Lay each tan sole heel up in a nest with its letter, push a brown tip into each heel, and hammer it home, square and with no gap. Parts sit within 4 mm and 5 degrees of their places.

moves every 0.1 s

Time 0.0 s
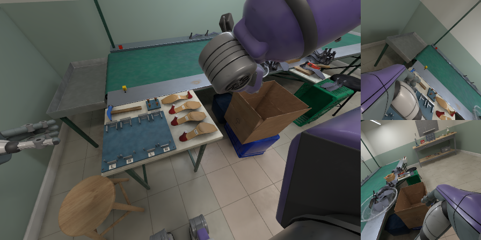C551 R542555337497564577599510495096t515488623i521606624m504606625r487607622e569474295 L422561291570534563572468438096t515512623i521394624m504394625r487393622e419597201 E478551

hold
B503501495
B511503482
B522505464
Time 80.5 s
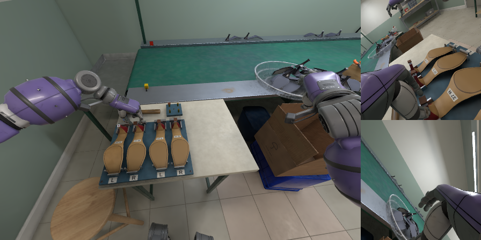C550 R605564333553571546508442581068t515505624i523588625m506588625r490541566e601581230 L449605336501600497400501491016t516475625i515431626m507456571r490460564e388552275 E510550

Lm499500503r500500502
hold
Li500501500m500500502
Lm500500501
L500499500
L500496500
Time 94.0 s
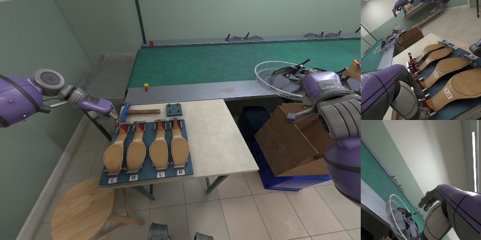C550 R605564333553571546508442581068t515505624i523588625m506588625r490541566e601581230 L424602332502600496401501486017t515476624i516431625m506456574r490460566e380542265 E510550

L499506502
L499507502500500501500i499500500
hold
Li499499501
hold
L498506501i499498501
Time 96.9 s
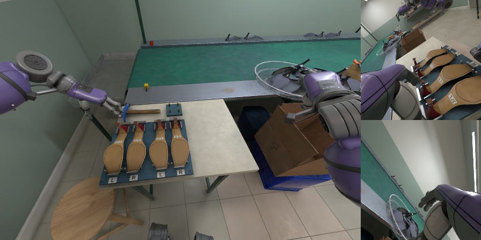C550 R605564333553571546508442581068t515505624i523588625m506588625r490541566e601581230 L423590333501600496401501486096t515513623i524394624m506394625r490460566e379540264 E510550

L501503507501491500500t500483501i500511501m500513500
L501504511501486501500t500488501i500513501m500513500
L501505514501483501500t500490500i500512500m500513500
L502506516501482500500t500494500i500512500m500512500
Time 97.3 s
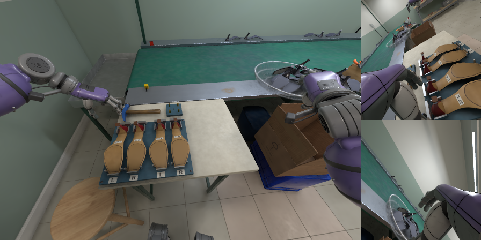C550 R605564333553571546508442581068t515505624i523588625m506588625r490541566e601581230 L424592337501600497405500468074t515497624i524408626m506408625r490460566e379540264 E510550

L502506516500482500500t500494500i500510500m500505500
L502506515500482501500t500495500i500505500m500505500
L502506515501482501500t500496500i500501500m500502500
L502506515501482501500t500489500i500504500m500506500r500500498e501498503
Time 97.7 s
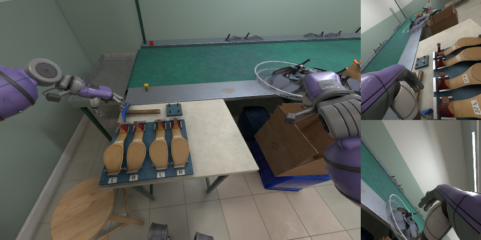C550 R604564333553571546508442581068t515505624i523588625m506588625r490541566e601581230 L425594344501600498417499444058t515490624i524417625m506416625r490460566e379541265 E510550

L502506516501482500500t500499500i500501500m500501500r500500501
L502505516502482500500t500501500r500500501
L502506515501482501500r500500501
L502506516500481501500i500499500
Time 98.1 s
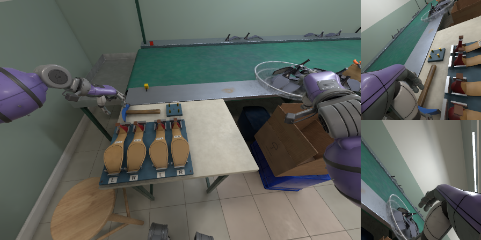C550 R605564333553571546508442581068t515505624i523588625m506588625r490541566e601581230 L426597351500600499435499424055t515488624i524418625m506418625r490460566e380541266 E510550

L502506516501481501500
L502506516501482501500
L502505515501482501500
L502506515501482501500
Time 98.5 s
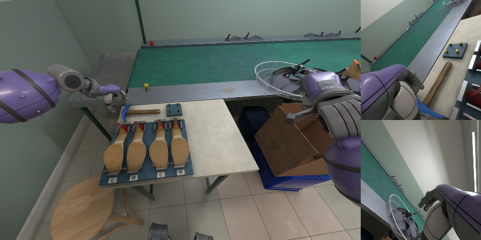C550 R605564333553571546508442581068t515505624i523588625m506588625r490541566e601581230 L426600358499600500458499409056t515489624i524418625m506417625r490460566e383544270 E510550

L502506516501481501500
L502506516501481500500
L502507516501481500500
L502510516501482501500
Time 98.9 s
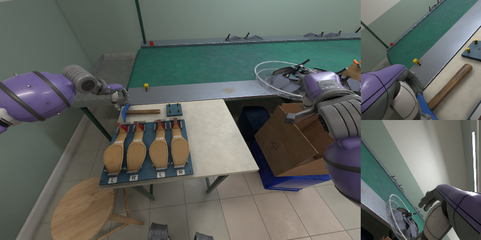C550 R604564333553571546508442581068t515505624i523588625m506588625r490541566e601581230 L427602365499600500485500401056t515489624i524418625m506417625r490460566e387549275 E510550

L502515515501482501500
L502521512500486501500
L501523506
L500518501
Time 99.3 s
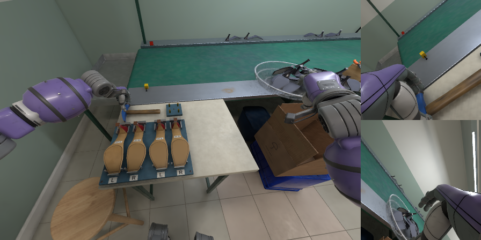C550 R604565333553571546508442581068t515505624i523588625m506588625r490541566e601581230 L428610370498600500504500400056t515489624i524418625m506417625r490460566e393555279 E510550

L500509499
hold
L500500500500499500500
hold
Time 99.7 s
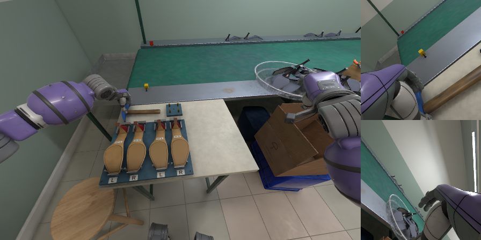C550 R605564333553571546508442581068t515505624i523588625m506588625r490541566e601581230 L428613369498600500505500400056t515489624i524418625m506417625r490460566e393556279 E510550

hold
L500507500t500495500i500505500m500505500e500499501
L500514500
L500517500t500495500i500505500m500505500
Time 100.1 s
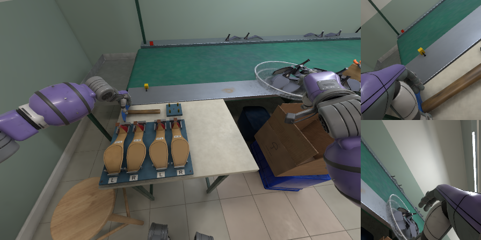C550 R604564333553571546508442581068t515505624i523588625m506588625r490541566e601581230 L428615369498600500505500400049t515485624i524421626m506421625r490460566e393556280 E510550

L500517500t500496500i500505500m500505500
L500516500t500496500i500505500m500505500
L500513500t500496500i500505500m500505500
L500507500t500496500i500505500m500505500
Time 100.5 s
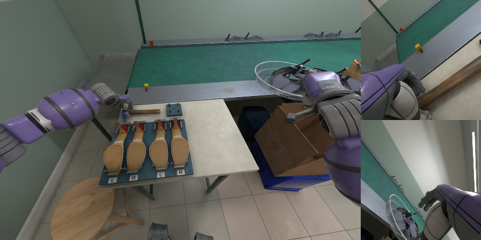C550 R605564333553571546508442581068t515505624i523588625m506588625r490541566e601581230 L428622370498600500505500400039t515481624i524427626m506427625r490460566e395559280 E510550

Lt500496500i500506500m500505500
L500500500t500496500i500506500m500505500
Lt500496500i500506500m500505500
Lt500495500i500506500m500505500
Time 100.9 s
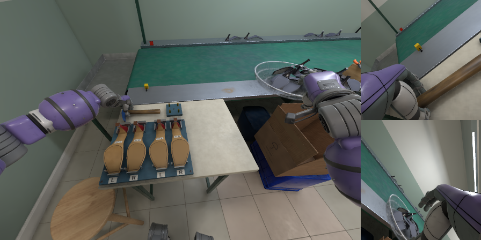C550 R605564333553571546508442581068t515505624i523588625m506588625r490541566e601581230 L428622370498600500505500400028t515476625i524434626m506433625r490460566e395559280 E510550

Lt500495500i500501500m500505500
Lt500495500m500505500
Lt500498500i500503500m500501500
Lt501488497i499508498m500505498r500500499
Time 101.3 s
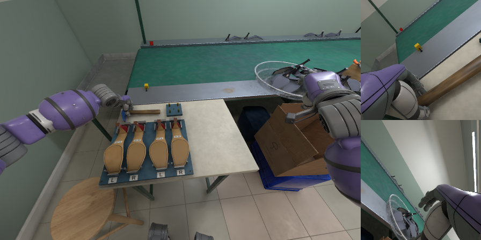C550 R605564333553571546508442581068t515505624i523588625m506588625r490541566e601581230 L428622370498600500505500400023t515474625i524436626m506436626r490460566e395559280 E510550

Lt502478493i498513496m499510495r500500497
Lt503471489i498515495m499513494
Lr500500497
Lt503471489i498516494m500514494r500500497
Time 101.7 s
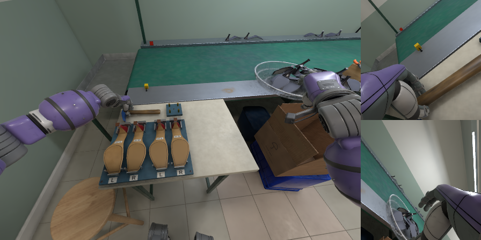C550 R605564333553571546508442581068t515505624i523588625m506588625r490541566e601581230 L428623369498600500505500400020t515472624i524437626m506437625r490460563e395559280 E510550

Rt500498500i500503500m500502500r500499501
Rt500493501i499508501m500506501r500498513 Lm499514494r500500497
Rt500487500i498513500m499512501r499507537
Rt500486498i498511499m498515500r498544553 Li497516495r500499497
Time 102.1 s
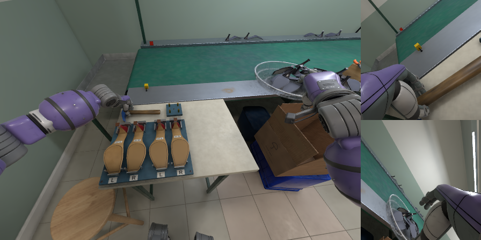C550 R605564333553571546508442581088t515495625i522599626m506597626r489540592e601581230 L428623369498600500505500400020t515472624i525438626m506437625r490460559e395559280 E510550

Rt500490498i499508498m498512499r498561542
Ri499505499r499552518
Lr500499498
Rr500514498
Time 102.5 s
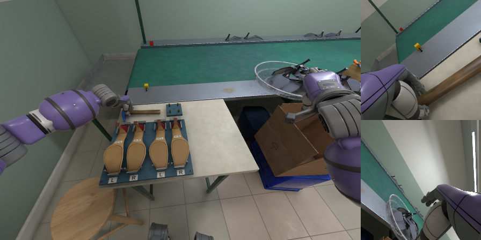C550 R605564333553571546508442581096t515488623i521606624m504606625r488599623e601581230 L428623370498600500505500400020t515472624i525438626m506437625r490458557e395559280 E510550

hold
R498500501t500502501i500494501m500497500r500500499 L500498500
R489502504499500503500t500508501i500488501m500491500r500490499 L500489500
R477504508497499507500t500511501i500486501m500488500r500489499 L500478500
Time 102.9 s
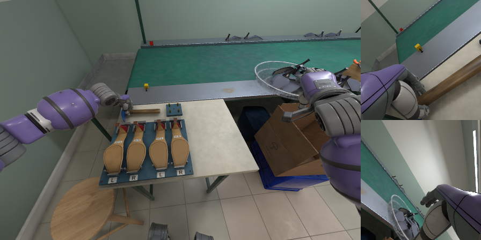C550 R601565334550573546509443582091t515492624i521596625m504600625r488598622e600582231 L428620369498600500505500400020t515472624i525437626m506437625r490458556e395558279 E510550

R465506513495498512500t500513501i500488500m500488500r500489500 L500468500
R456508516495497514500i500489500m500488500r500488500 L502461499501500500500
R451507517495496514500t500505499i500496500m500488500r500489500 L507459497503501498500
R449503516495495512500t500503498i500496500m500495500r500495500 L514463494505503495500
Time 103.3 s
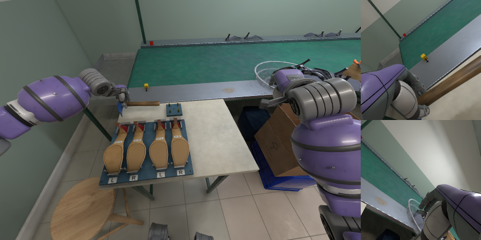C550 R581568341532585542516452586066t515504625i521585626m504585625r488585621e590585245 L430604368500600503504503400020t515472624i525437626m506437625r490458556e391553278 E510550

R448500514495494509500t500508499i500497500m500496500r500497500 L521469491508504493500
R447497513496493507500t500505500i500495500 L527475488511505491500e489492488
R447495511497492506500t500501500i500499500 L530481487512505490500e490494488
R445493510498491505500t500501500 L532483486512505490500e491497488
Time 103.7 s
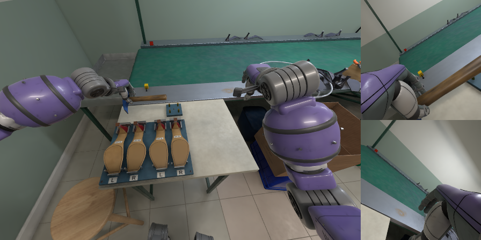C550 R558567346519590539511458590059t515508624i521582626m504583625r488583621e579585258 L442594364513597519499519402020t515472624i525438626m506437625r490458556e387550274 E510550

R445493508499490502500t501511500i500495500m500497500 L532484486512506490500
R446492506500489500500t500502500i501500500m500499500 L530485487511506490500
R445491505501489499500t500501500i500501500e479493518 L525487489509504491500
R446492504502488498500t500497500i500503500m500501500e489487517 L517491492507503494500
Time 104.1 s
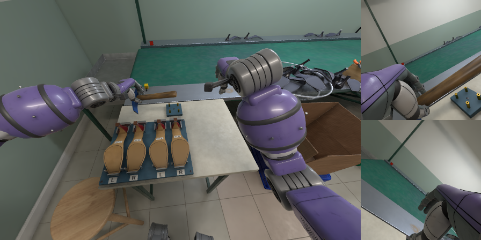C550 R534564349513590542496458591054t515512624i521581626m504582625r488583621e568582267 L455588360528591531495534406020t515472624i525438626m506437625r490458556e385551270 E510550

R445494502504487497500e497484516 L509495496504502497500
R445496501506486496500t500499500e499485515 L503498499
R447499500507485495500e501485513
R450502498508484494500e498491508 L500498500
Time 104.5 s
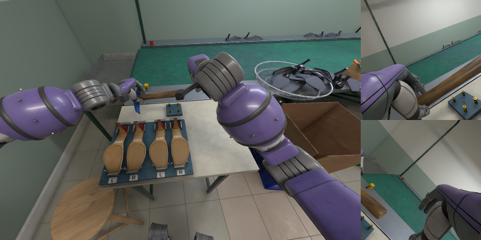C550 R510562350510585552474451583055t515512624i521582626m504582625r488583621e567576274 L456588359530590533495536407020t515472624i525438626m506437625r490458556e385551269 E510550

R455506496509484494500e496500501
R460510494509484495500e496506497
R464513492509484495500 Li497517493r500499500
R467515491509484496500
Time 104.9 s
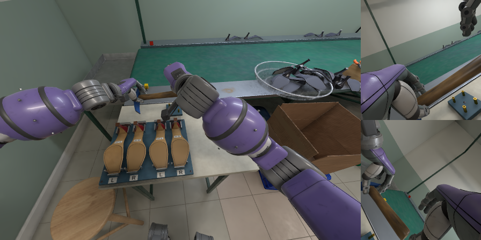C550 R493566348503576565452444568055t515512624i521582626m504582625r488583621e565577274 L456587359530590533495536407020t515472624i525438626m506437625r490457556e385551269 E510550

R472514492508486497500
R479512493506489497500
R488507496503493498500
R496502499
